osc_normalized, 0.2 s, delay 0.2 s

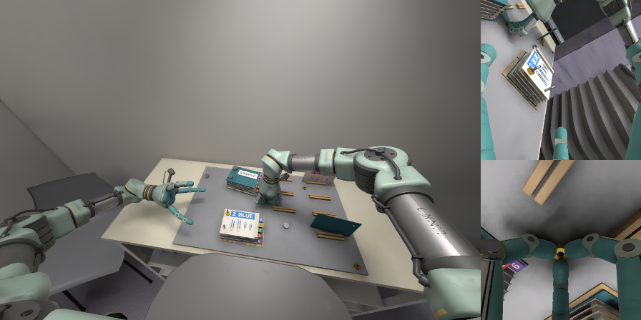R 533 -42 14, 0 0 -100, -99 -17 0, 11, tips 0 -14 132, 12 6 132, -12 7 132. L 427 231 131, 0 -100 0, 0 0 100, 142, tips 0 82 146, 70 -40 147, -71 -41 147. Base. Camera 109 15 629, 74 11 -67, 15 -99 0

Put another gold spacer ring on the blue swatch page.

[-0.134, 0.126, 0.175, 0.000, 0.000, -0.209, 1.00, 0.000, 0.000, 0.000, -0.007, -0.001, -0.002, 0.000, 0.000, 0.000, 0.000, 0.000, 0.000, 0.000, 0.000, 0.000, -1.00, 0.000, 0.000, 0.000, 0.000, 0.000, 0.000, 0.000, 0.000, 0.000, 0.000, 0.000, 0.000]
